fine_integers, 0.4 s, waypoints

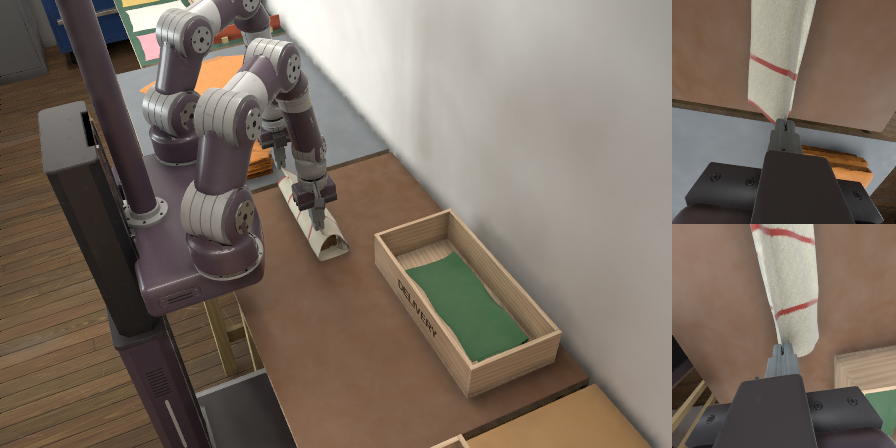R 314 53 904, 1 0 -100, 100 0 1, 2. L 313 339 901, 0 0 -100, -100 0 0, 2. Base. Camera -31 -1057 1923, 25 71 -66, 92 -38 -6
31428,5289,90413,22206,22146,78,221,31266,33873,90127,22192,-22228,-8,227,0,0,0

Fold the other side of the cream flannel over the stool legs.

29516,5265,87413,22219,22183,11,0,29410,33927,85782,22084,-22314,-3,0,12,0,-1
